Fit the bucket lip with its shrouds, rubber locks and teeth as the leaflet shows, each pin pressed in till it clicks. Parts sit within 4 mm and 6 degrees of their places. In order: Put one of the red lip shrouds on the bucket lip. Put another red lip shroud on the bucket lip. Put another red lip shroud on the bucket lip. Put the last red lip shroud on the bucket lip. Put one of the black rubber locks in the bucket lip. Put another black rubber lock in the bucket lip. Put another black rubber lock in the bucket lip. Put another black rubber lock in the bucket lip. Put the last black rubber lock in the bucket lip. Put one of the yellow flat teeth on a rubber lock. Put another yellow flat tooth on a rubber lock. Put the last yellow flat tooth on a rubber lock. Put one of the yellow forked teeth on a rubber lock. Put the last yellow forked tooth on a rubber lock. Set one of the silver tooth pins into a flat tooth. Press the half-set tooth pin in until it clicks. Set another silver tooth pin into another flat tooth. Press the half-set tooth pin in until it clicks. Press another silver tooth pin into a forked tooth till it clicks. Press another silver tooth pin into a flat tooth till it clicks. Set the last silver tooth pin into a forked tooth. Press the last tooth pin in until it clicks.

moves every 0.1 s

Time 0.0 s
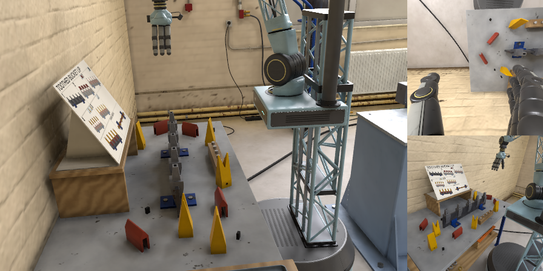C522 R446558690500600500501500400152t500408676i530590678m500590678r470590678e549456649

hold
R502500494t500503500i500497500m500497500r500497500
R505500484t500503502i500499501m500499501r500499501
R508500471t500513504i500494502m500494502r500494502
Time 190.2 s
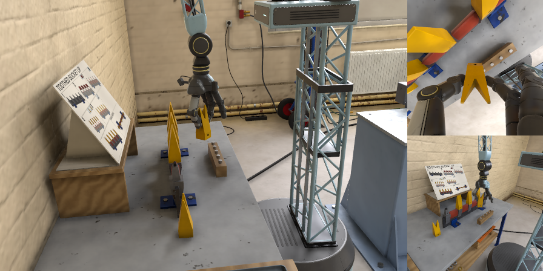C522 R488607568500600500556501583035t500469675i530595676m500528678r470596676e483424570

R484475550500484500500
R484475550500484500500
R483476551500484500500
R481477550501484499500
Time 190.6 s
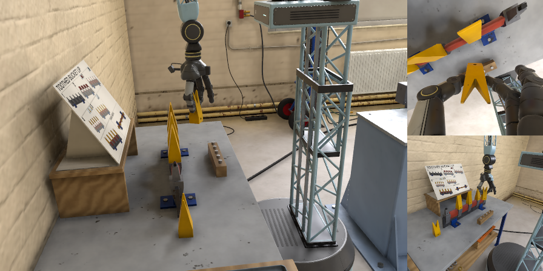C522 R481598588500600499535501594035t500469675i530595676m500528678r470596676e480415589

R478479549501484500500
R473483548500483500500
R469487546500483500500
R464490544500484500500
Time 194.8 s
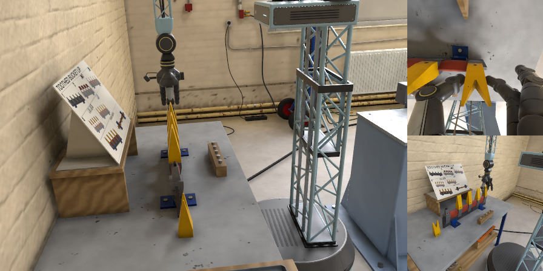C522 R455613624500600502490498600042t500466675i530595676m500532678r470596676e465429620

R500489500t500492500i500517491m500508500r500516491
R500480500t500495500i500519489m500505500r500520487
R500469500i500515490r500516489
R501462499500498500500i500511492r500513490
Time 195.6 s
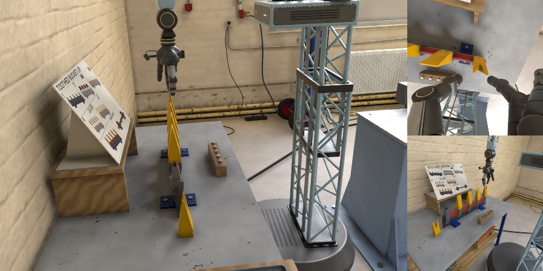C522 R457589620498600502473498596054t500460675i530624658m500538678r470624657e479407619

R514495471501479501500
R515499467501479501500
R516501465501480501500r500503497
R517502465500480501500
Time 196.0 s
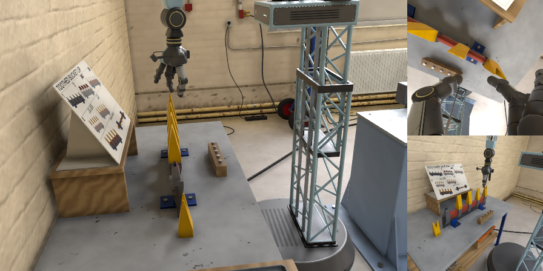C522 R463589607496600502447496585054t500460675i530624657m500538678r470622659e482405606

R516503466500480501500
R517503466501480501500
R516502465501480501500e514502454
R517502464501479501500e516502454
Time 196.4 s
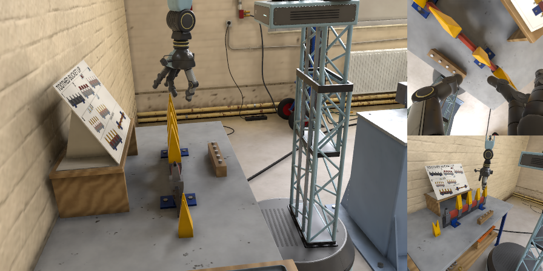C522 R469590594494600502426494568054t500460675i530624657m500538678r470622659e486406591

R517502463501478501500e519503453
R517502462501479502500e521503453
R514502464501480502500
R512502464502480502500
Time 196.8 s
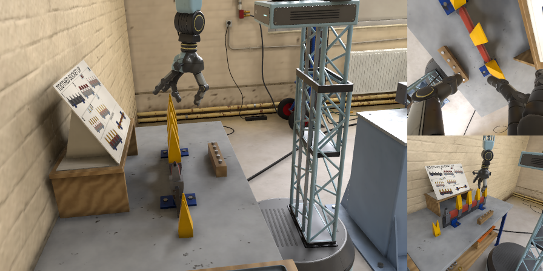C522 R476591579491600501410492542054t500460675i530624657m500538678r470622659e494407574

R509501463502480501500
R508500462502480501500
R507500462502480502500
R507501463502480502500
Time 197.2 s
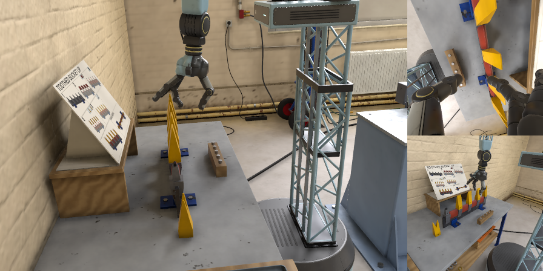C522 R479591563489599501402489515054t500460675i530624657m500538678r470622659e503408560

R507501461502480502500
R506501462502480501500
R506500463502480502500
R506500463502480502500
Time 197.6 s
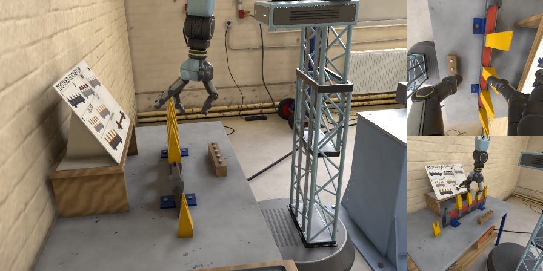C522 R482592548486599501402486487054t500460675i530624657m500538678r470622659e512409550

R506501462502479502500
R505503461503480502500
R503505463503480502500
R502507463503480502500
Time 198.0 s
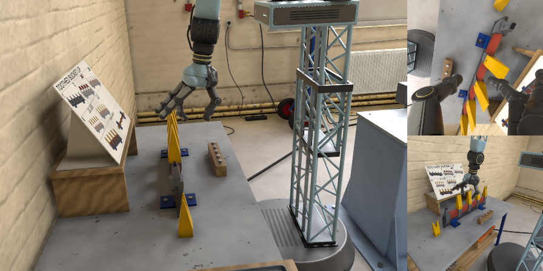C522 R483593533484599500410485459054t500460675i530624657m500538678r470622659e520412542

R500509464503480502500
R498511464503480502500
R498512464503480501500
R498512464503480502500
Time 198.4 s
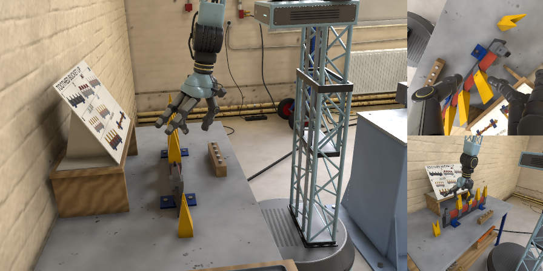C522 R483597518482598500425486435054t500460675i530624657m500538678r470622659e522417536

R497513465503480502500e499517489
R498513464503480502500
R497513464503480502500
R497512467503481502500
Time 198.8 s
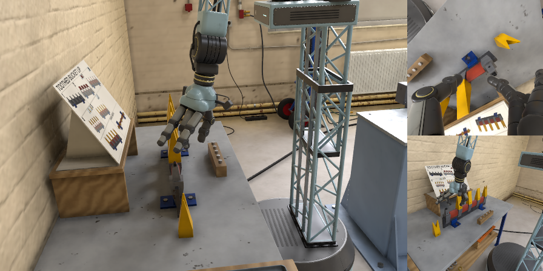C522 R482603504479598500446488416054t500460675i530624657m500538678r470622659e521424532

R499507478502488501500
R500502491
hold
hold
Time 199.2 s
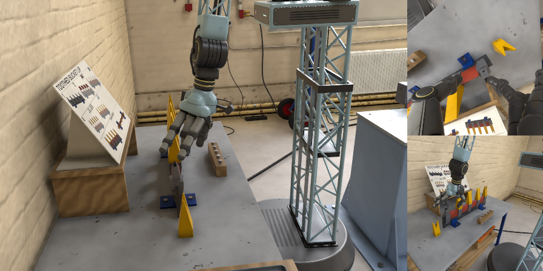C522 R482604500479598499453489413054t500460675i530624657m500538678r470622659e519427531

hold
hold
R498505487501492501500
R498510472503484502500
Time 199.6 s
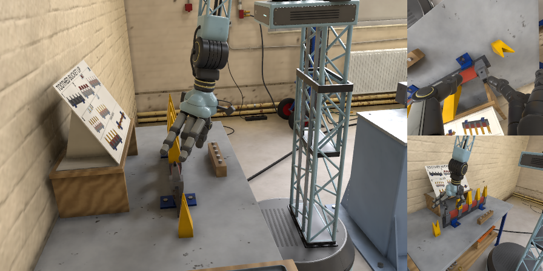C522 R481605497478598499459489410054t500460675i530624657m500538678r470622659e519428531

R498514463504480502500
R497513463504480502500
R497512465504480502500
R497512465504481502500
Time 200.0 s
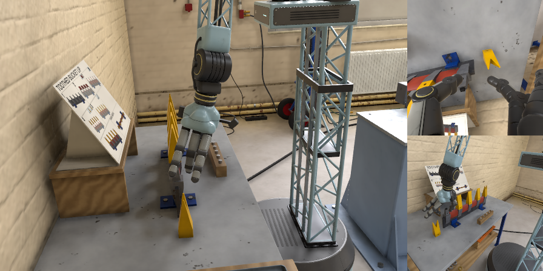C522 R480610482476597499486495401054t500460675i530624657m500538678r470622659e515437529

R498512466504483502500
R498511469503485502500
R498508475502489502500
R498507481501492501500
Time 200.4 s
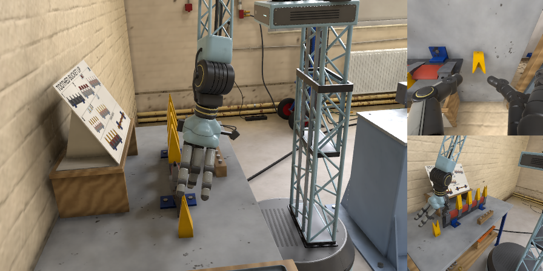C522 R480614471474597499504500400054t500460675i530624657m500538678r470622659e513446526

R499504489
hold
R500499500
hold
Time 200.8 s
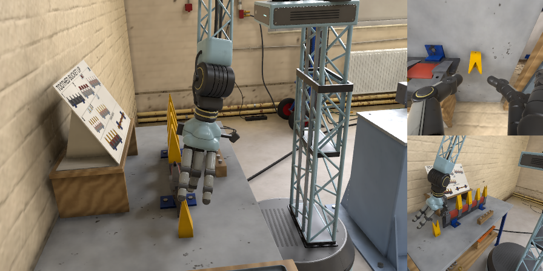C522 R479615469474597498506500400054t500460675i530624657m500538678r470622659e512449526

hold
R498509500
R496518500e495518497
R493529500500501500500e494528495
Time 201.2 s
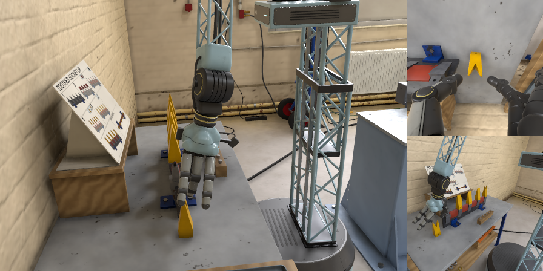C522 R479620468474597499506500400054t500460675i530624657m500538678r470622659e511452525

R490534499e494532495
R490537500e495535495
R491534500e495532497
R492527500
